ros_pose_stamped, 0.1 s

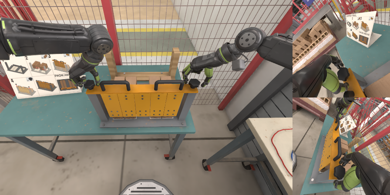R 502 -207 305, 1 -1 -100, 41 91 -1, 54, tips 15 12 124, 24 81 126, 6 81 126, -10 40 66, -21 39 59. L 495 242 306, 1 0 -100, -2 -100 0, 54, tips 15 -12 124, 24 -81 126, 7 -81 125, -10 -40 66, -21 -39 60. Base. Head 0 50. Camera 101 0 684, 64 0 -77, 0 -100 0
right_pose: {position: {x: 0.5024, y: -0.2068, z: 0.3053}, orientation: {x: 0.208, y: 0.978, z: -0.006, w: 0.004}}
right_gripper: {position: 0.0539}
right_thumb: {thumb_x: 0.0150, thumb_y: 0.0124, thumb_z: 0.1243}
right_index: {index_x: 0.0235, index_y: 0.0813, index_z: 0.1256}
right_middle: {middle_x: 0.0064, middle_y: 0.0813, middle_z: 0.1257}
right_ring: {ring_x: -0.0101, ring_y: 0.0402, ring_z: 0.0658}
right_little: {little_x: -0.0212, little_y: 0.0394, little_z: 0.0593}
left_pose: {position: {x: 0.4951, y: 0.2418, z: 0.3055}, orientation: {x: 1.000, y: -0.009, z: 0.007, w: 0.000}}
left_gripper: {position: 0.0536}
left_thumb: {thumb_x: 0.0152, thumb_y: -0.0125, thumb_z: 0.1245}
left_index: {index_x: 0.0240, index_y: -0.0812, index_z: 0.1256}
left_middle: {middle_x: 0.0066, middle_y: -0.0809, middle_z: 0.1255}
left_ring: {ring_x: -0.0100, ring_y: -0.0402, ring_z: 0.0661}
left_little: {little_x: -0.0210, little_y: -0.0389, little_z: 0.0597}
base: {forward: 0.0000, left: 0.0000, turn_left: 0.000}
head: {pan: 0.000, tilt: 0.872}

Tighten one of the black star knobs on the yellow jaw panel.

right_pose: {position: {x: 0.5038, y: -0.2076, z: 0.3050}, orientation: {x: 0.223, y: 0.975, z: -0.005, w: 0.003}}
right_gripper: {position: 0.0427}
right_thumb: {thumb_x: 0.0150, thumb_y: 0.0174, thumb_z: 0.1243}
right_index: {index_x: 0.0235, index_y: 0.0778, index_z: 0.1256}
right_middle: {middle_x: 0.0064, middle_y: 0.0763, middle_z: 0.1257}
right_ring: {ring_x: -0.0101, ring_y: 0.0402, ring_z: 0.0657}
right_little: {little_x: -0.0209, little_y: 0.0395, little_z: 0.0595}
left_pose: {position: {x: 0.4960, y: 0.2411, z: 0.3055}, orientation: {x: 1.000, y: -0.025, z: 0.006, w: 0.000}}
left_gripper: {position: 0.0431}
left_thumb: {thumb_x: 0.0152, thumb_y: -0.0170, thumb_z: 0.1245}
left_index: {index_x: 0.0240, index_y: -0.0777, index_z: 0.1256}
left_middle: {middle_x: 0.0066, middle_y: -0.0774, middle_z: 0.1255}
left_little: {little_x: -0.0211, little_y: -0.0390, little_z: 0.0592}
